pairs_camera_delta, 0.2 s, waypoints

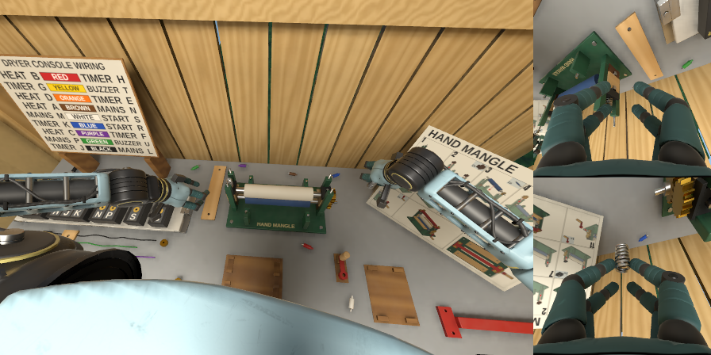R 337 -5 612, 20 5 98, -93 -31 20, 17, tips 19 -16 131, 19 18 131, -19 14 130, -19 -13 130. L -214 49 622, 32 12 94, -78 -53 34, 29, tips 18 23 131, 19 -23 131, -19 -23 131, -19 22 131. Base. Camera 1549, 0 -55 -84

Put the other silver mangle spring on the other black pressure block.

R: position x=-78 y=-9 z=-6 rotation rx=-0.1 ry=-5.9 rz=-8.9 grip=-14 thumb thumb_x=+0 thumb_y=+3 thumb_z=-1 index index_x=+0 index_y=-5 index_z=-2 middle middle_x=+0 middle_y=+0 middle_z=+0 ring ring_x=+0 ring_y=+0 ring_z=+0 | L: position x=+0 y=+0 z=-1 rotation rx=-0.3 ry=+0.4 rz=-0.5 grip=+1 index index_x=+0 index_y=+0 index_z=+0 middle middle_x=+0 middle_y=+0 middle_z=+0 ring ring_x=+0 ring_y=+0 ring_z=+0 | base forward=+0 left=+0 turn_left=+0.0
